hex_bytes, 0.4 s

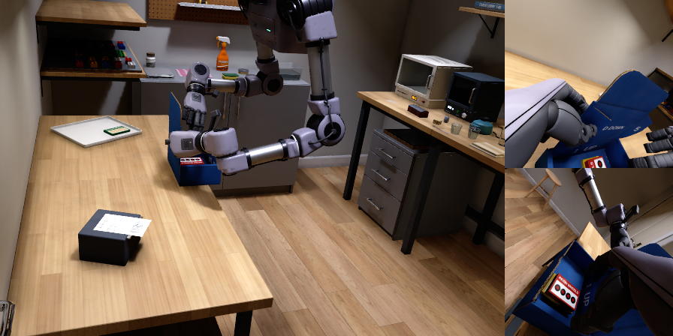R -151 548 1512, -19 96 -22, 30 -16 -94, 69, tips 15 5 124, 24 89 126, 5 89 125, -11 40 66, -27 37 59. L -175 514 1352, -20 36 91, 97 -7 23, 2, tips 14 -40 123, 21 -57 125, 5 -57 124, -12 -43 56, -28 -40 50. Base. Camera 1485, 4 40 92, 99 -11 0

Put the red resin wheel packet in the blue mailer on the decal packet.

7BA4EB71080F5BE91247A800800800800800800800800800800800800800800800800800800800800800FFF800800800800800800800800800800800800800800800800800800
